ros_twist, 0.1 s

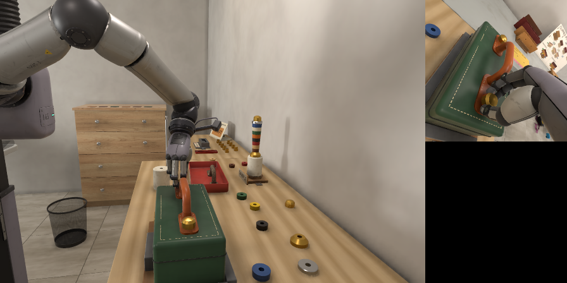R 481 -199 942, 0 1 -100, -28 -96 0, 16, tips 12 25 104, 20 53 105, 4 54 105, -8 36 47. Base. Camera 451 -782 1168, 17 96 -21, 99 -17 2

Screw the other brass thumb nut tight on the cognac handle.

twist: {linear: {x: -0.002, y: 0.009, z: 0.000}, angular: {x: 0.00, y: -0.01, z: -2.02}}
gripper: {position: 0.001}
thumb: {thumb_x: 0.000, thumb_y: 0.000, thumb_z: 0.000}
index: {index_x: 0.000, index_y: 0.000, index_z: 0.000}
middle: {middle_x: 0.000, middle_y: 0.000, middle_z: 0.000}
ring: {ring_x: 0.000, ring_y: 0.000, ring_z: 0.000}
cmd_vel: {linear: {x: 0.000, y: 0.000}, angular: {z: 0.00}}
